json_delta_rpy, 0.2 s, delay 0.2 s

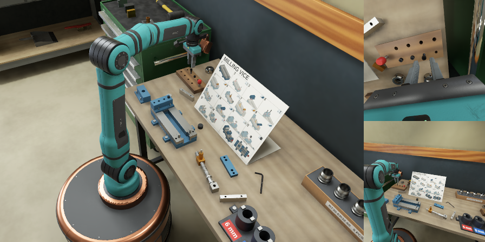R 614 245 908, 0 0 -100, 2 100 0, 28. Camera -142 -941 1842, 36 62 -70, 87 -50 1

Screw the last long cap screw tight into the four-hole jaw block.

{"arm": {"position": {"x": -0.1, "y": 0.0, "z": -9.8}}}
